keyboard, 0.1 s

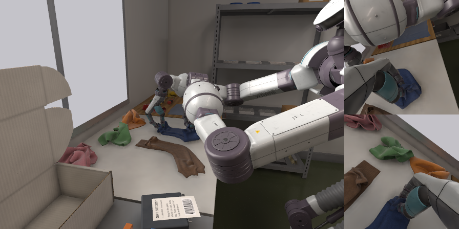R -59 435 1126, 41 91 -10, -88 42 20, 0, tips 21 48 152, 29 68 154, 6 68 154. L 103 394 1031, 4 99 -11, 32 -12 -94, 0, tips 21 -52 151, 29 -71 154, 6 -69 153. Base. Camera 1273, 0 31 95, 100 -1 0

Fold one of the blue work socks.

L> a3 f3 w6
